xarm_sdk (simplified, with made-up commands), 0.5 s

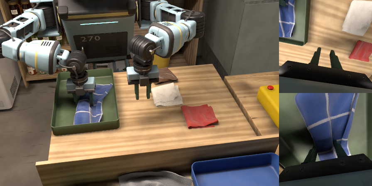R 456 -92 19, 1 3 -100, 11 99 3, 51. L 579 141 132, -1 0 -100, 0 100 0, 30. Base. Camera 1440 21 832, -78 10 -62, 14 99 -1
right.set_servo_cartesian([456.5, -92.1, 19.0, 178.4, 0.3, 173.8])
right.set_gripper_position(393)
left.set_servo_cartesian([579.3, 141.0, 131.6, -179.7, -0.5, 179.8])
left.set_gripper_position(236)
base.move(0.0, 0.0, 0.0)

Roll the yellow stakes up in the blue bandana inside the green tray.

right.set_servo_cartesian([456.5, -92.2, 18.9, 178.5, 0.3, 173.8])
right.set_gripper_position(349)
base.move(0.0, -0.2, 0.0)
